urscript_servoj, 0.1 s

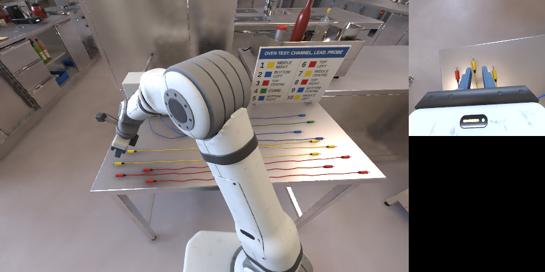R joints -49 27 101 38 35 -72, 404 513 75, -3 50 -86, 100 5 0, 24. Torso joints 438. Base. Head 3 46. Camera 4 155 591, 70 4 -72, 5 -100 0
servoj([-0.8530, 0.4768, 1.7581, 0.6570, 0.6147, -1.2558])
rq_move(198)
set_torso([0.438])
set_base([0.000, 0.000, 0.0000])
set_head([0.0535, 0.7982])

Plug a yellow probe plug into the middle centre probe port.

servoj([-0.8610, 0.5178, 1.7461, 0.6976, 0.6266, -1.3603])
